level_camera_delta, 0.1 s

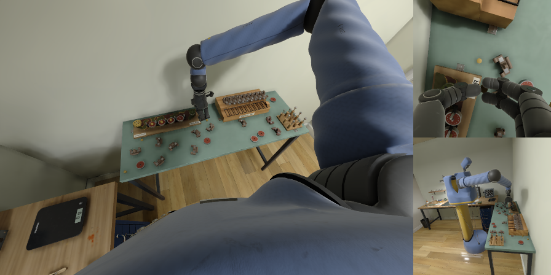R -37 653 576, 0 100 0, 45 -1 -89, 1, tips 0 -14 158, 15 9 160, -15 10 160. Base. Head -16 57. Camera 1531, 0 84 54, 100 0 0

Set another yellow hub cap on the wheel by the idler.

R445492507501510500499t500501499i500498500m500499499
